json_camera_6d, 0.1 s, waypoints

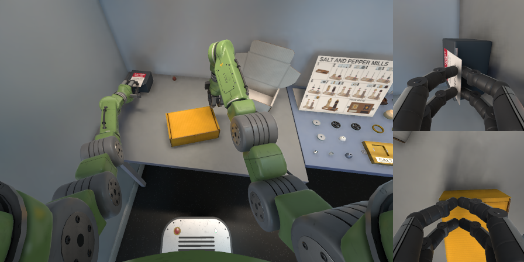R 86 -130 784, 0 54 84, 21 82 -53, 0, tips 18 -7 146, 18 6 146, -18 7 146, -18 -6 146. L -352 -256 935, 12 -60 80, -4 80 60, 0, tips 18 8 146, 18 -8 147, -18 -8 147, -18 8 146. Base. Head 0 57. Camera 724, 0 -54 -84
{"right": {"position": [0.086, -0.130, 0.784], "rotation": [0.978, -0.173, 0.113, 0.206, 0.823, -0.530], "gripper": 0.000, "thumb": [0.018, -0.007, 0.146], "index": [0.018, 0.006, 0.146], "middle": [-0.018, 0.007, 0.146], "ring": [-0.018, -0.006, 0.146]}, "left": {"position": [-0.352, -0.256, 0.935], "rotation": [0.992, 0.106, -0.067, -0.045, 0.797, 0.603], "gripper": 0.000, "thumb": [0.018, 0.008, 0.146], "index": [0.018, -0.008, 0.147], "middle": [-0.018, -0.008, 0.147], "ring": [-0.018, 0.008, 0.146]}, "base": [0.000, 0.000, 0.000], "head": [-0.002, 0.994]}

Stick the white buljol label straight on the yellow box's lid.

{"right": {"position": [0.085, -0.130, 0.784], "rotation": [0.978, -0.173, 0.113, 0.206, 0.823, -0.530], "gripper": 0.000, "thumb": [0.018, -0.005, 0.144], "index": [0.018, 0.003, 0.145], "middle": [-0.018, 0.004, 0.144], "ring": [-0.018, -0.003, 0.144]}, "left": {"position": [-0.351, -0.255, 0.936], "rotation": [0.991, 0.112, -0.072, -0.046, 0.798, 0.601], "gripper": 0.001, "thumb": [0.018, 0.007, 0.146], "index": [0.018, -0.007, 0.147], "middle": [-0.018, -0.007, 0.147], "ring": [-0.018, 0.007, 0.146]}, "base": [0.000, 0.000, 0.000], "head": [0.008, 0.995]}
